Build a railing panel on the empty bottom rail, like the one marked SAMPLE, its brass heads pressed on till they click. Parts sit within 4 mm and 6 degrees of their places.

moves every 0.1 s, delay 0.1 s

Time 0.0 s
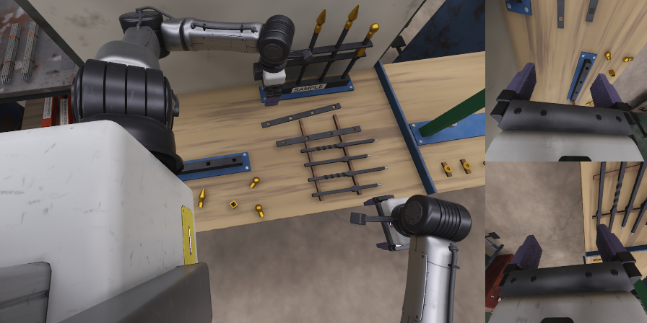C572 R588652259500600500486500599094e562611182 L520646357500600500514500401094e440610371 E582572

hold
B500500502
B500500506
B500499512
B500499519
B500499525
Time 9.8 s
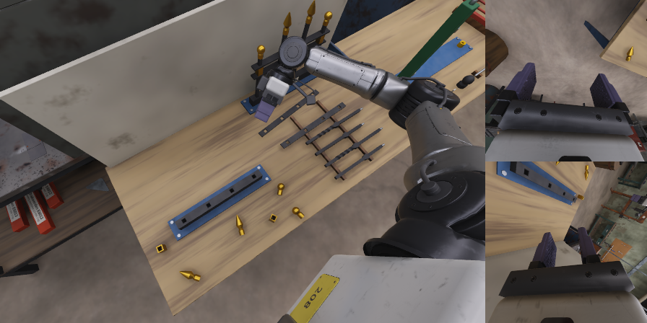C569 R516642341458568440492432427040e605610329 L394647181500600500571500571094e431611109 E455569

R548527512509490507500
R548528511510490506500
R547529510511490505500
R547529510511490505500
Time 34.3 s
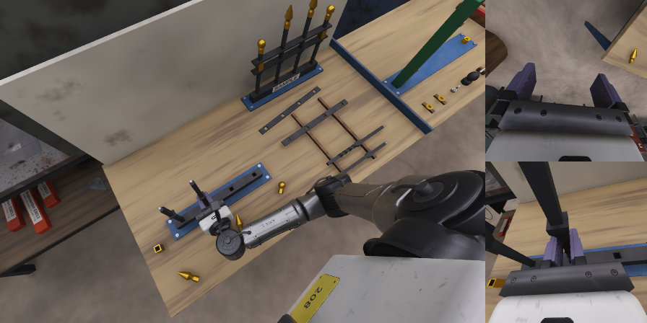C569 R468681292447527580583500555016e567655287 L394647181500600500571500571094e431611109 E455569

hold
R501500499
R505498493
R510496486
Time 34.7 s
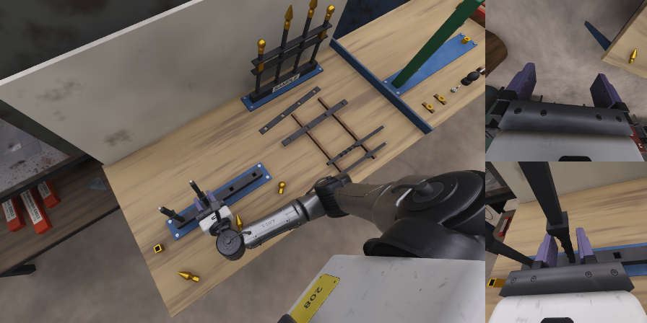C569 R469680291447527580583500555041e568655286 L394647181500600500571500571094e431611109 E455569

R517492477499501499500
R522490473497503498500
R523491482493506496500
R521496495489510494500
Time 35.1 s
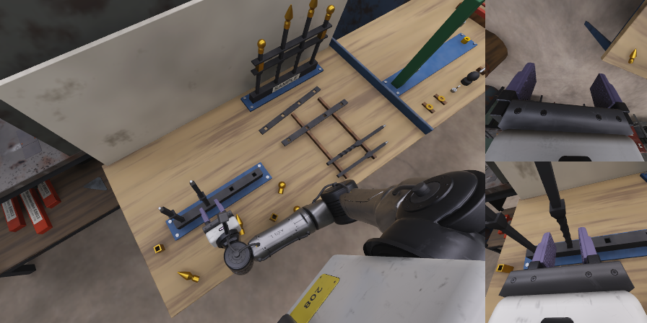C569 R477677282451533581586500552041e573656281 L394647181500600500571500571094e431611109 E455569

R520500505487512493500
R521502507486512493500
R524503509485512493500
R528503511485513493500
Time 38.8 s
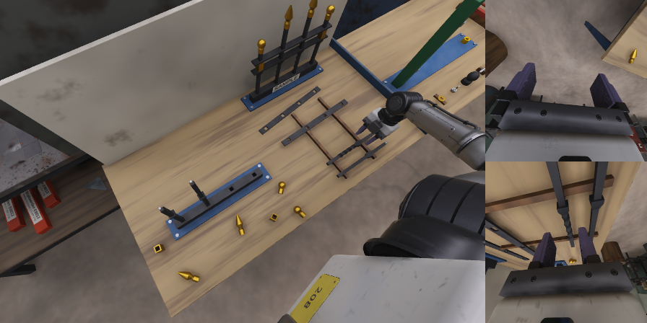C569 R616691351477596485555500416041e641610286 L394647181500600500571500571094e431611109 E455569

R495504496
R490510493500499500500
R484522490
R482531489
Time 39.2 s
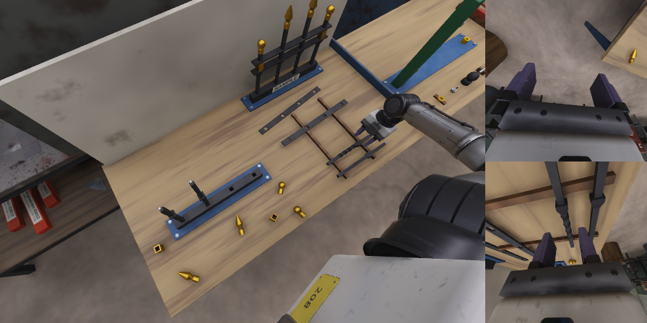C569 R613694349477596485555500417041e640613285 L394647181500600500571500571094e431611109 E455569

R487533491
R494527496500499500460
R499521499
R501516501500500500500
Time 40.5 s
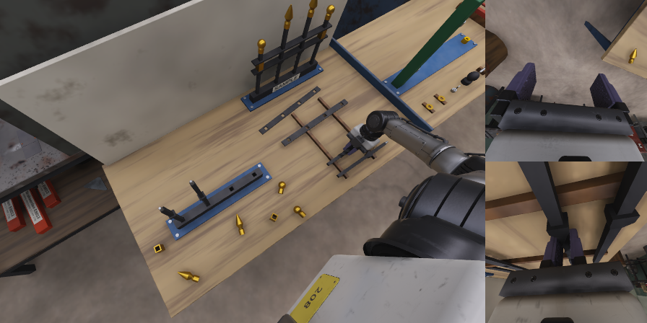C569 R608709346477596485556500417016e635620286 L394647181500600500571500571094e431611109 E455569

R501473501
R501475501
R500483501
R500492501
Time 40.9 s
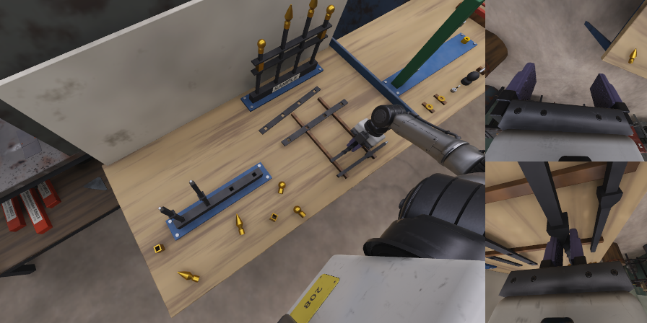C569 R609701346477596485556500417016e639616285 L394647181500600500571500571094e431611109 E455569

R500496500
hold
hold
R498494502503499499500
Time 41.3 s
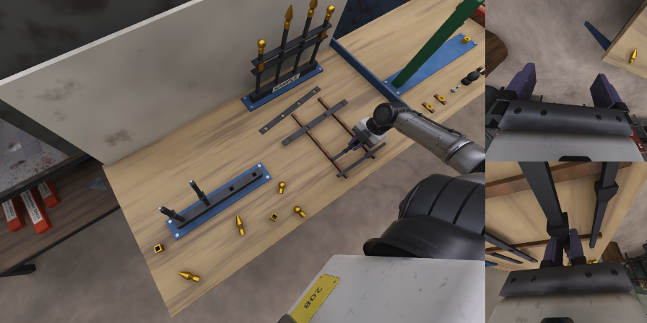C569 R608698346477596484556500417016e639614284 L394647181500600500571500571094e431611109 E455569

R494489504506497498500
R489486505510495498500
R485487505514493497500
R481487502517491496500
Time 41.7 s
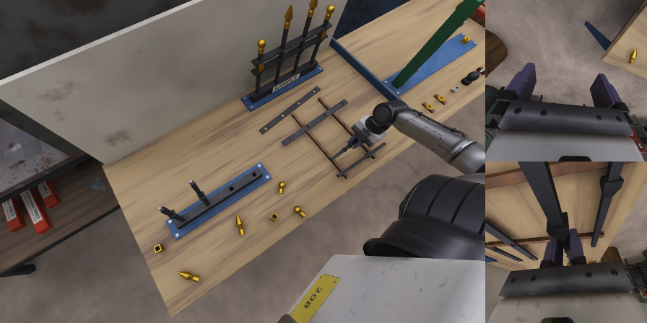C569 R605694347480598494560507420016e642612282 L394647181500600500571500571094e431611109 E455569

R477487500517490496500
R474487498516490497500
R471487497516489497500e500506486
R469487493516489496500
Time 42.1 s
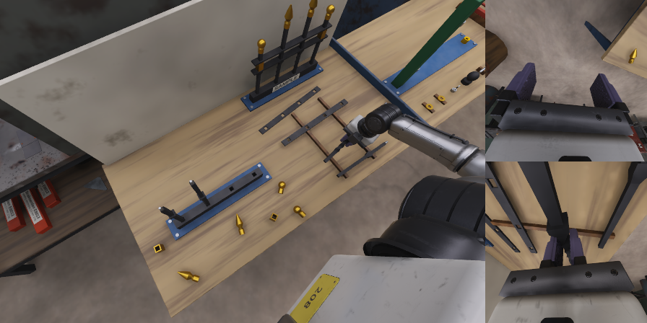C569 R595689347485598515571521433016e643612276 L394647181500600500571500571094e431611109 E455569

R466487490516489496500
R464487487516489497500
R462486486516488497500
R460486483515488496500e490519482
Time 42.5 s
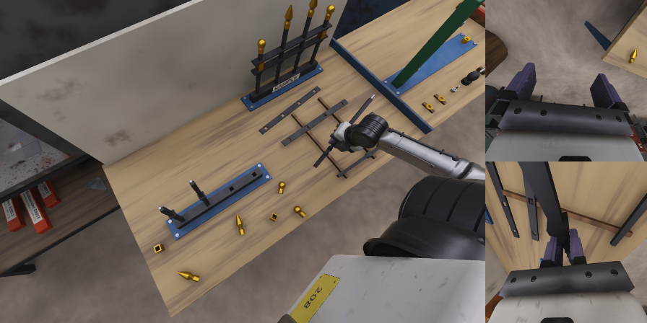C569 R581684342486593535582531452016e641617270 L394647181500600500571500571094e431611109 E455569

R458486481515488496500
R456486479516489497500
R455486478516488497500
R453486477515488497500e479526482
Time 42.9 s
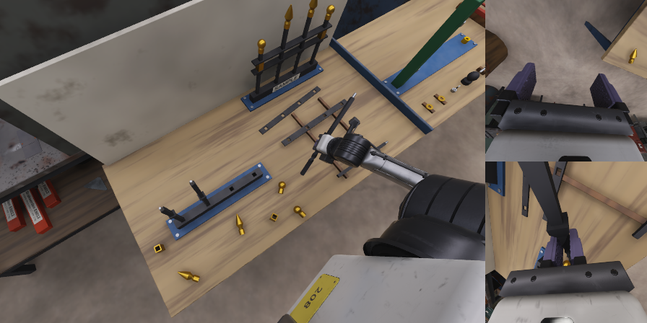C569 R563679334483584552590534474016e635626263 L394647181500600500571500571094e431611109 E455569

R452486476515488497500
R451487475515488497500
R451488474516488496500
R451488475516488497500e471524483
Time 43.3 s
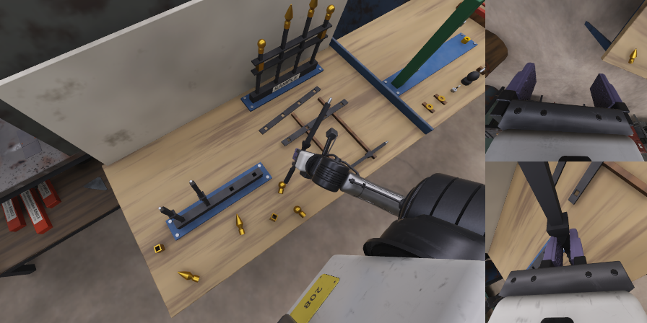C569 R543673324477572566595532498016e625637256 L394647181500600500571500571094e431611109 E455569

R450488475515488497500e469523483
R450489477515488497500
R451490479515488497500
R452492481515488497500
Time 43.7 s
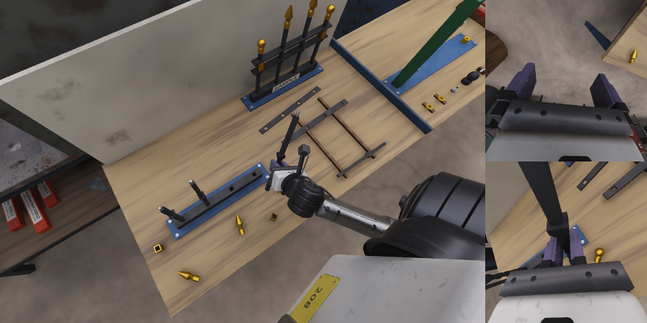C569 R525669315469559575595526518016e615644251 L394647181500600500571500571094e431611109 E455569

R453493483516488497500
R456495486516488497500
R459496489515488496500
R463499494515489496500
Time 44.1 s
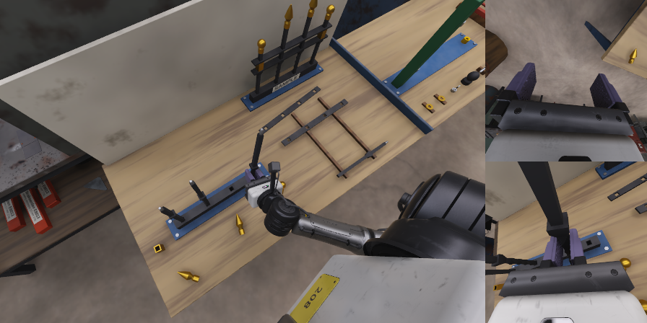C569 R503666307457541580590514541016e601652250 L394647181500600500571500571094e431611109 E455569

R468502497515489497500
R476506499511492498500
R486508501506495498500
R493506502
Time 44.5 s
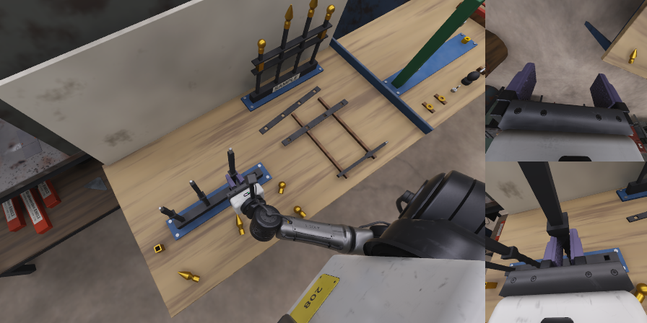C569 R491667305449529581585501553016e596654253 L394647181500600500571500571094e431611109 E455569

R498502501
hold
hold
R501502500500500501500
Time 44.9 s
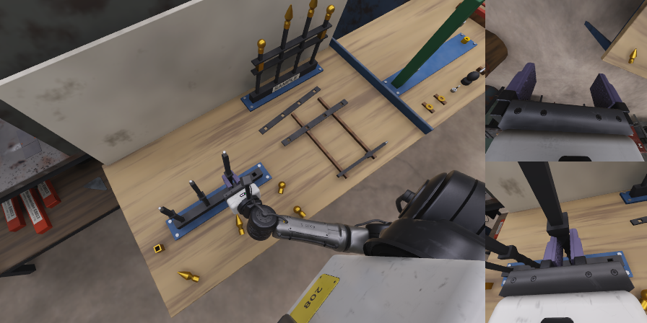C569 R489669306447528580584500555016e594655254 L394647181500600500571500571094e431611109 E455569

R501506500
R501508499
R501508500
R500510500
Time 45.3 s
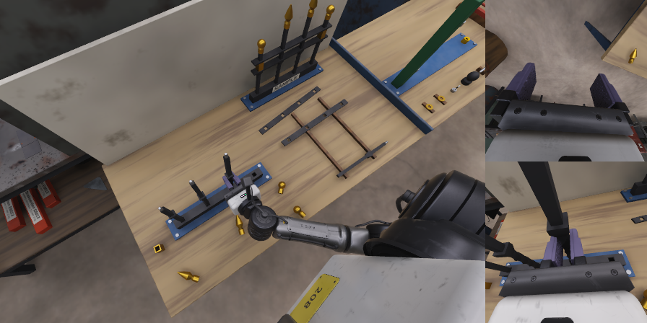C569 R490672305447527580584500555016e594655254 L394647181500600500571500571094e431611109 E455569

R500512500
R500514500
R500515500
R500513500
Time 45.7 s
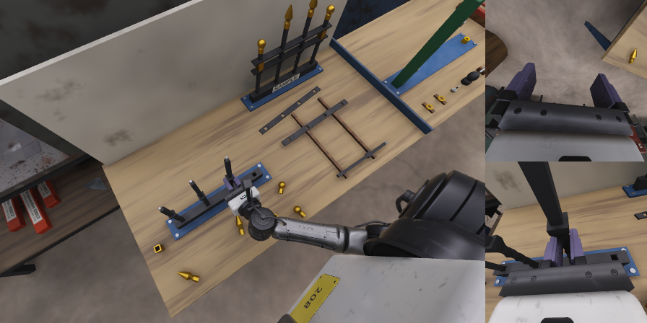C569 R490677305447528580584500555016e594655254 L394647181500600500571500571094e431611109 E455569

R500509500
hold
R500501500
hold
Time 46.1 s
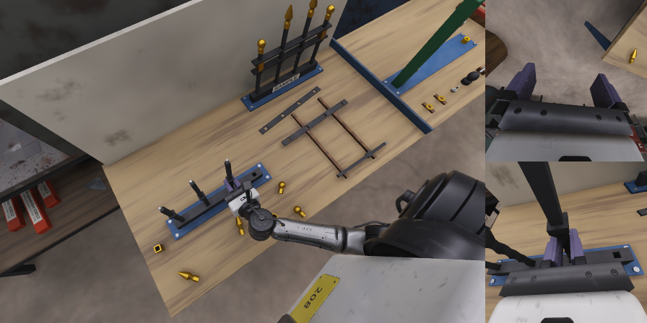C569 R490680305447528580584500555016e593655254 L394647181500600500571500571094e431611109 E455569

hold
R501500500500500501525
R501500499
hold
R501500498
R504498493
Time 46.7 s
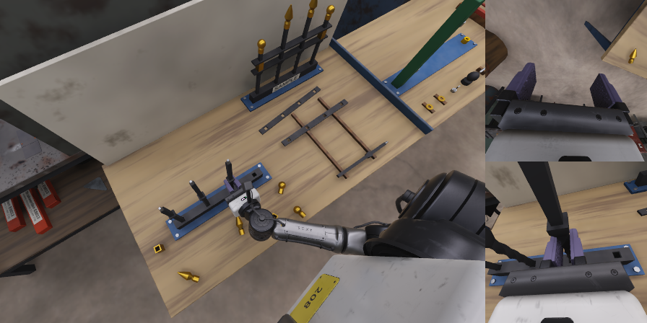C569 R490680305447527580584501555017e594655253 L394647181500600500571500571094e431611109 E455569

R509496487
R516492478499501499500
R522490472498502500500
R524494479492505500500
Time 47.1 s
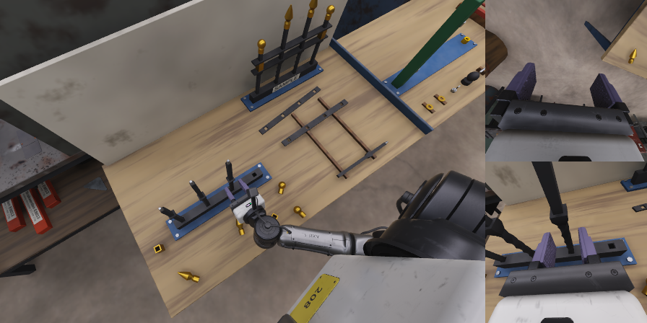C569 R496677297448529580584502554041e600652247 L394647181500600500571500571094e431611109 E455569

R523499492487508500500
R521502503484511500500
R522503506484511501500
R525505508484511500500
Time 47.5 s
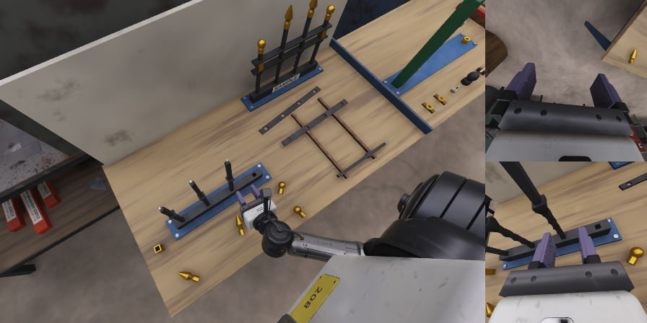C569 R505678296459545579591512541041e604649242 L394647181500600500571500571094e431611109 E455569

R527505511484512500500
R529504514485512500500
R531503515485512500500
R535502517485512500500
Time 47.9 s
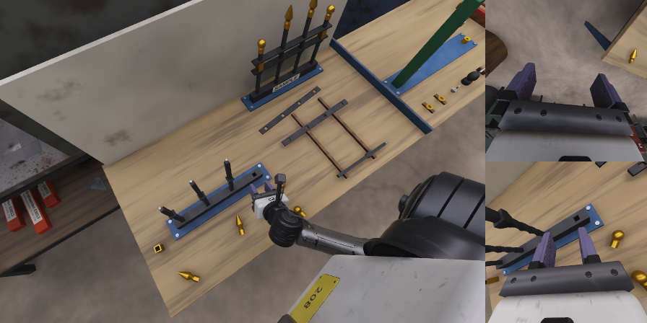C569 R517680301471562573596519521041e608647242 L394647181500600500571500571094e431611109 E455569

R537502518485513501500
R539502520486513501500
R540501520486513501500e517490510
R542500521486512501500e519489511
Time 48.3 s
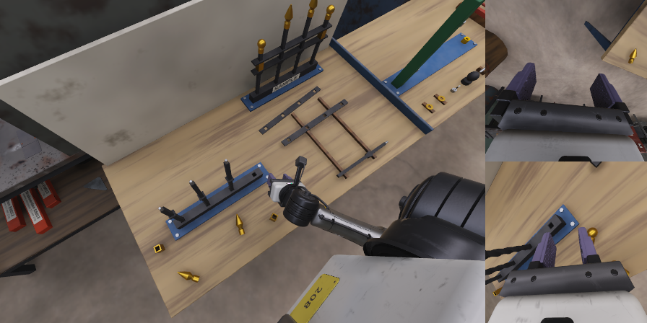C569 R534680309483576562597523499041e616643246 L394647181500600500571500571094e431611109 E455569

R543500522486512501500e520487513
R545500523487513501500e522485514
R547499523487513501500e523483514
R549500522486513502500e523481513
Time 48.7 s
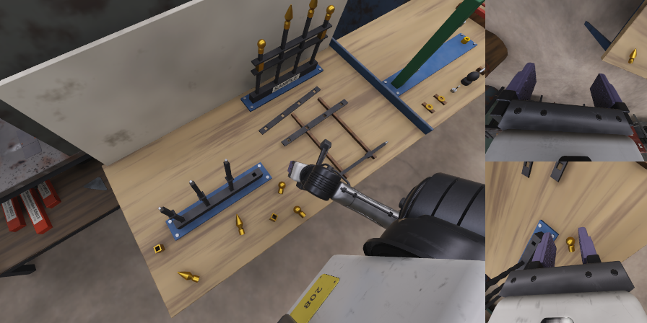C569 R552680319491587548595522477041e625637251 L394647181500600500571500571094e431611109 E455569

R551500521486513502500e523479512
R552501521486513502500e522479510
R552501520487513503500
R552502519487513503500
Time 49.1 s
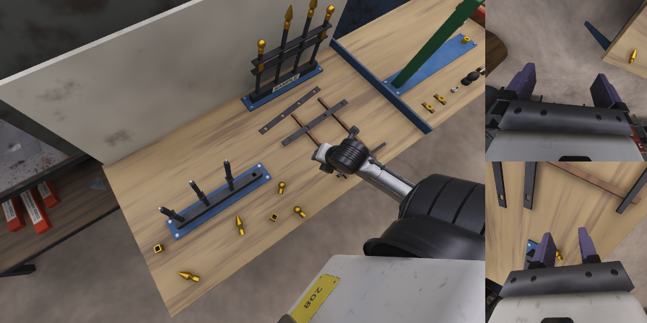C569 R574680327495595531587519455041e634628256 L394647181500600500571500571094e431611109 E455569

R552503517487513504500e515482507
R551504515487513504500e511485506
R549505513487513504500e509487506
R547507511487512505500e508489508
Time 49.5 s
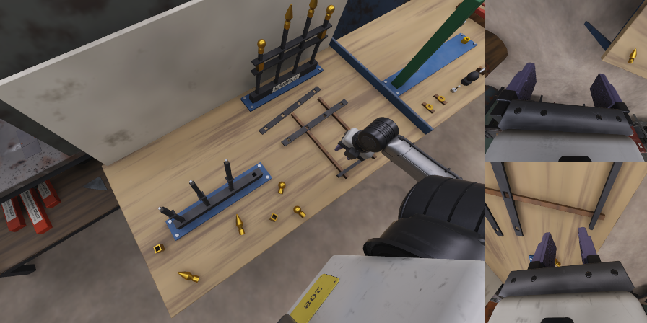C569 R595682334494599514576514437041e639621259 L394647181500600500571500571094e431611109 E455569

R545508509487512506500e506492509
R543509507487511506500e504495510
R540510506487511506500e501497512
R535512504487511507500
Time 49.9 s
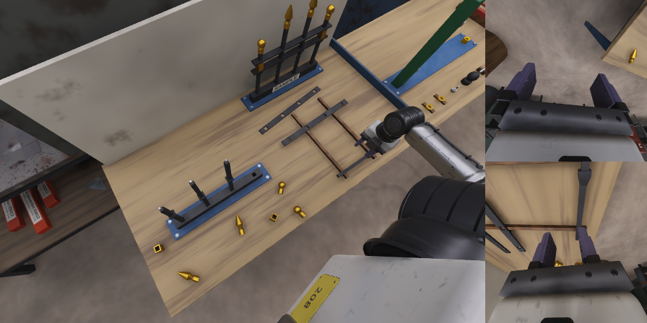C569 R613686337485599496564507423041e641619263 L394647181500600500571500571094e431611109 E455569

R531512502487510507500
R523513501491506505500
R514512501496503502500
R506508499
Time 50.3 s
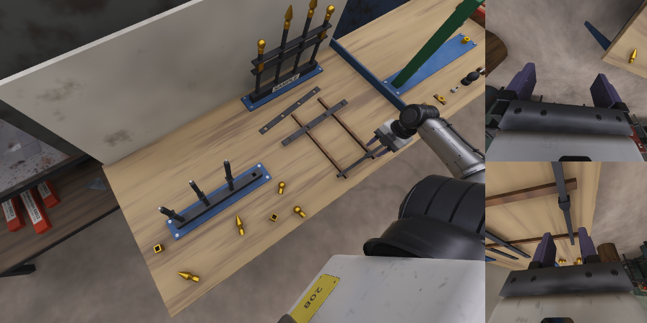C569 R623690338477596486555501417041e640619267 L394647181500600500571500571094e431611109 E455569

R502503499
hold
hold
R494504497
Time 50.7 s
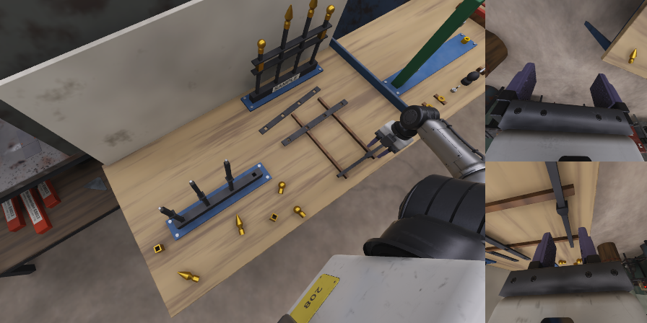C569 R624692338477596485555500416041e640619268 L394647181500600500571500571094e431611109 E455569

R488510493499500500500
R483522490
R482531490
R488532493
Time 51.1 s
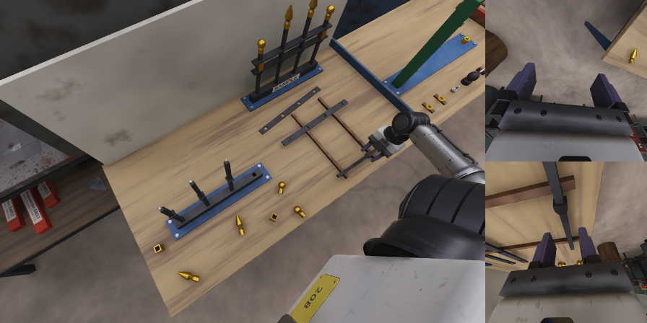C569 R619698335477596484555500416041e638622267 L394647181500600500571500571094e431611109 E455569

R495527497501500500460
R499520500
R500516500500500500500
R500509500
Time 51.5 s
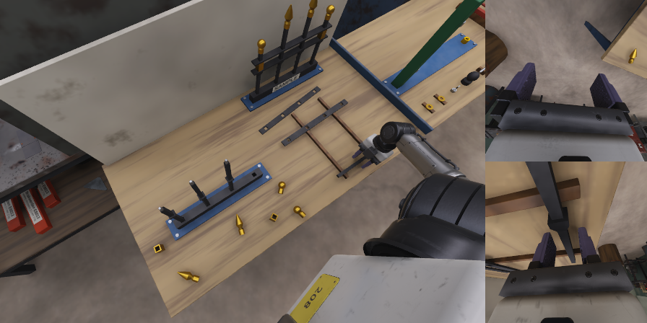C569 R617709334477596485555500416041e633628268 L394647181500600500571500571094e431611109 E455569

hold
hold
hold
hold
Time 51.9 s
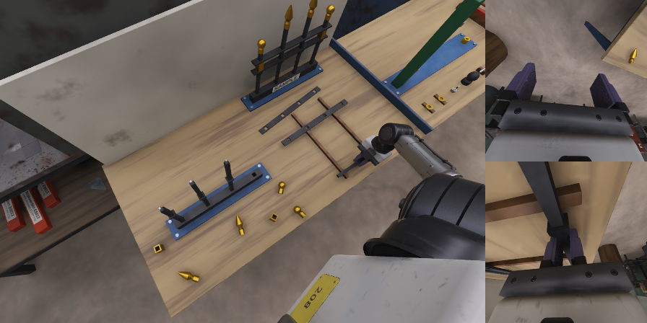C569 R617710334477596485555500416012e633628268 L394647181500600500571500571094e431611109 E455569

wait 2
R500499500
R500495500
R500489500
R500480501
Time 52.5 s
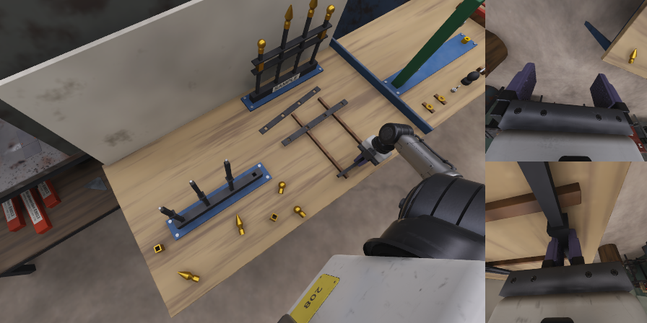C569 R617710333477596485555500416012e633628268 L394647181500600500571500571094e431611109 E455569

R501473501
R501476501
R501484500
R500492500
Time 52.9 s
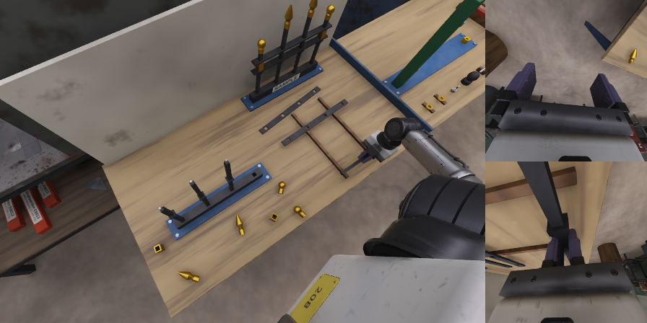C569 R617700334477596485555500416012e638623266 L394647181500600500571500571094e431611109 E455569

hold
hold
hold
R496493499502499500500
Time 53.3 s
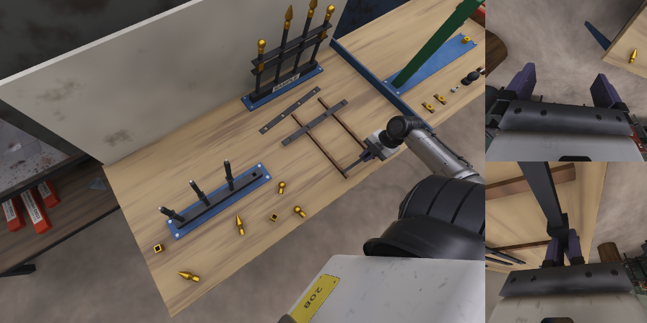C569 R617699334477596485555500416012e638623266 L394647181500600500571500571094e431611109 E455569

R491488496504497499500e502499489
R482485493509493497500
R473485490513490496500
R465484490515489496500
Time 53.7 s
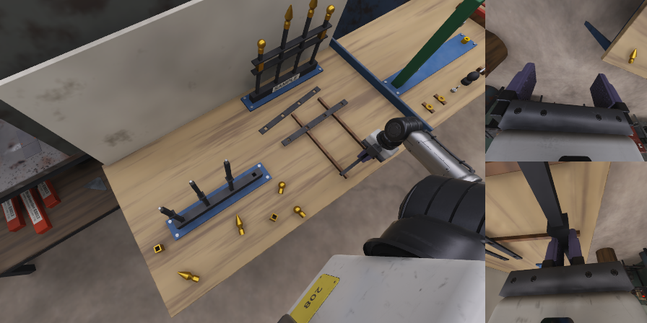C569 R611694332481598492561506421012e639622262 L394647181500600500571500571094e431611109 E455569

R462485491515489496500
R460486493515489496500e495505482
R459486493515488496500e493508484
R458486495516488496500
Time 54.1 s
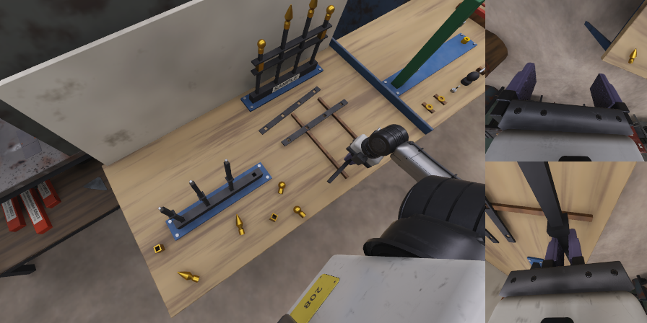C569 R593688328487598514575519437012e638624251 L394647181500600500571500571094e431611109 E455569

R458486496516488496500
R457486497515489496500
R457486498515488495500e486516497
R457486499515488495500e484518498
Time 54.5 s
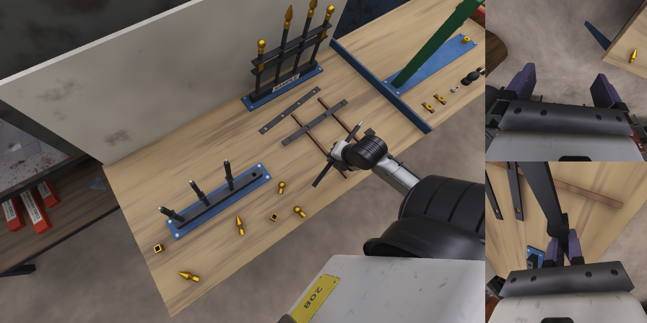C569 R575682326490594534586525456012e633629249 L394647181500600500571500571094e431611109 E455569

R457486499515488496500e483517500
R458486499515488496500e482517502
R458486500515488495500e482517504
R459487500515488495500e481517505
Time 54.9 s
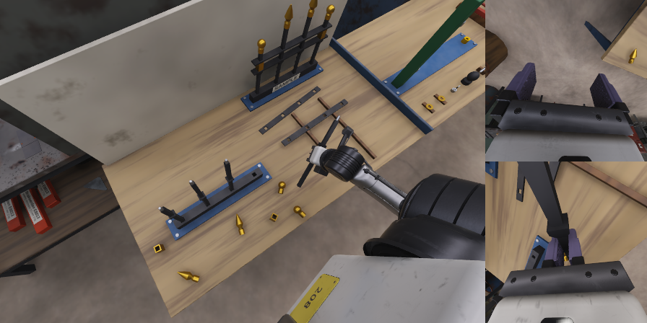C569 R558676326489585551594526477012e626636250 L394647181500600500571500571094e431611109 E455569

R459487500515488496500e481515505
R461488499515487496500e482514504
R462488498515487496500
R463489498514487496500
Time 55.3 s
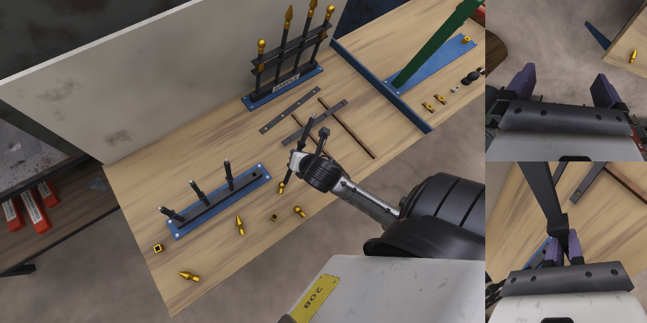C569 R541671325483573566597522500012e618642251 L394647181500600500571500571094e431611109 E455569

R464489497514487497500
R467491497515487497500
R469492496515487497500
R471493495515487498500
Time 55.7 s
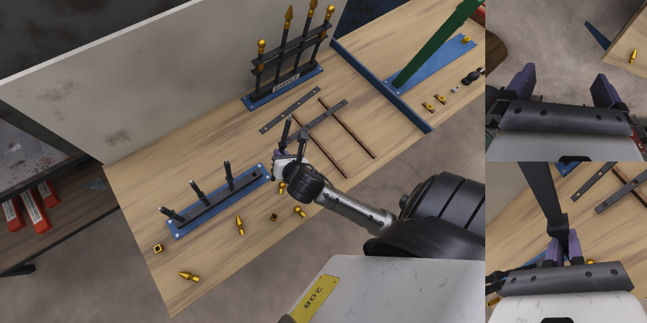C569 R527668324473559576596515522012e613646254 L394647181500600500571500571094e431611109 E455569

R473493495515487499500
R476495494515487500500
R479497494515487500500e499500498
R482499494515487501500e500499496
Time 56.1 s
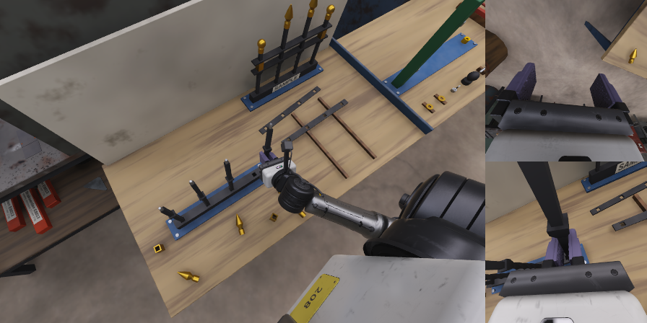C569 R516666322459542581590507542012e611647254 L394647181500600500571500571094e431611109 E455569

R484501494514488501500
R489505496510491501500
R492507497506495501500
R496505498503498501500
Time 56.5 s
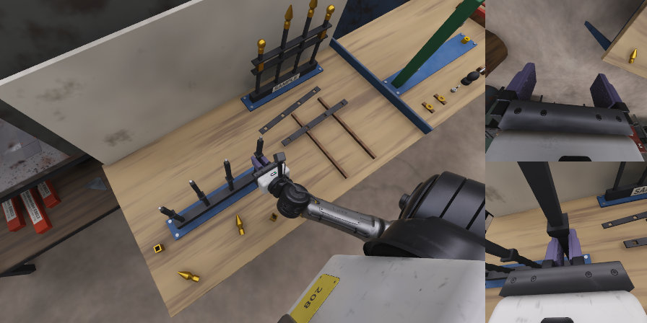C569 R511668320448529580584500554012e611647252 L394647181500600500571500571094e431611109 E455569

hold
R500500500
hold
R500500500
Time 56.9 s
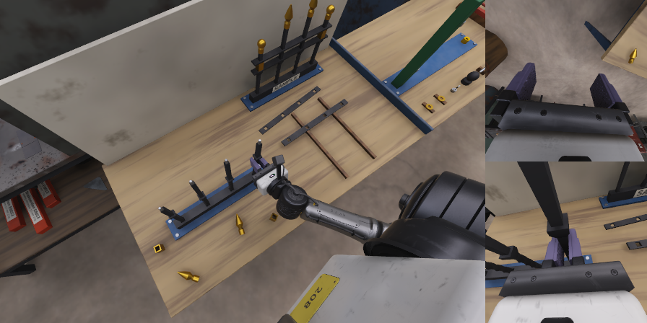C569 R510668319447528580584500555012e610647252 L394647181500600500571500571094e431611109 E455569

R500503500
R500506500
R500508500
R500509500
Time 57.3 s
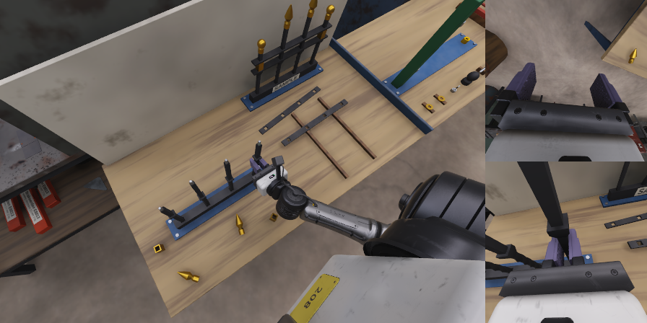C569 R510671319447528580584500555012e609648251 L394647181500600500571500571094e431611109 E455569

R500511500
R500512500
R500514501
R500514501
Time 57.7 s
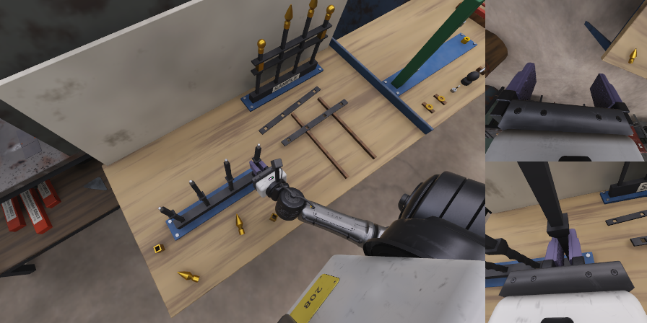C569 R510676319447528580584500555012e608648249 L394647181500600500571500571094e431611109 E455569

R500513500
R500510500
R500505500
hold
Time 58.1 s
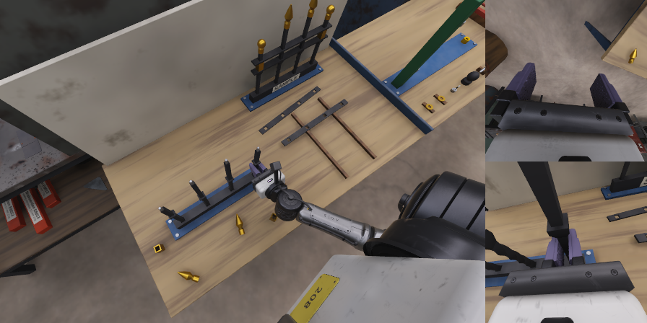C569 R510680319447528580584500555012e606649247 L394647181500600500571500571094e431611109 E455569

hold
R501500499500500500528
hold
hold
R501500499
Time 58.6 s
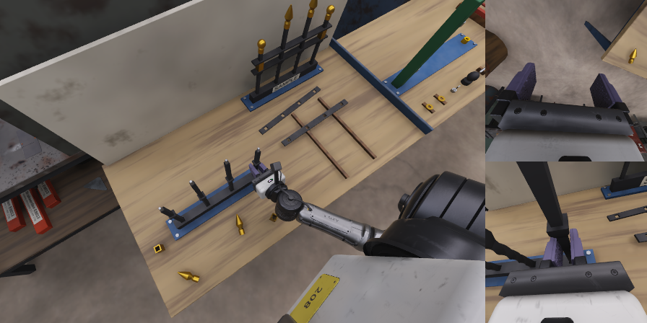C569 R510680319447527580584500555025e606649247 L394647181500600500571500571094e431611109 E455569

R504498494
R509496487
R517493477499501500500
R524491473497502500500
